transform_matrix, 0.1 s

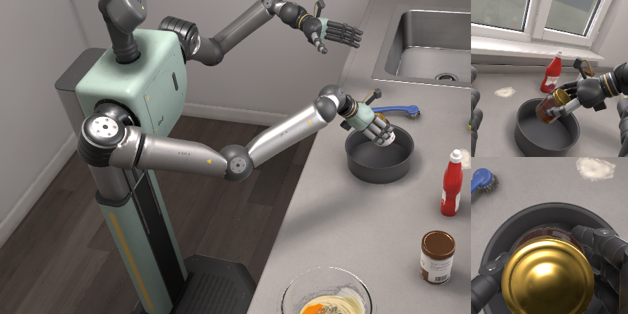R 680 270 142, 50 42 -76, 64 -77 0, 61, tips 0 -41 145, 23 29 146, 0 38 147, -23 34 147. L 522 446 313, 84 -54 -9, -51 -83 22, 126, tips 0 76 145, 23 -74 147, 0 -74 147, -23 -74 147. Camera 927 -1144 1394, -35 65 -68, 93 34 -15
right matrix: 0.580 0.642 0.502 0.680 0.484 -0.767 0.422 0.270 0.655 -0.002 -0.755 0.142; gripper: 0.061; thumb: 0.000 -0.041 0.145; index: 0.023 0.029 0.146; middle: 0.000 0.038 0.147; ring: -0.023 0.034 0.147
left matrix: 0.192 -0.509 0.839 0.522 0.136 -0.833 -0.536 0.446 0.972 0.217 -0.091 0.313; gripper: 0.126; thumb: 0.000 0.076 0.145; index: 0.023 -0.074 0.147; middle: 0.000 -0.074 0.147; ring: -0.023 -0.074 0.147

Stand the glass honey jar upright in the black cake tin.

right matrix: 0.590 0.642 0.490 0.677 0.493 -0.767 0.411 0.268 0.639 -0.001 -0.769 0.138; gripper: 0.046; thumb: 0.000 -0.012 0.137; index: 0.023 0.013 0.142; middle: 0.000 0.023 0.144; ring: -0.023 0.017 0.144
left matrix: 0.191 -0.509 0.839 0.522 0.135 -0.833 -0.536 0.447 0.972 0.216 -0.090 0.313
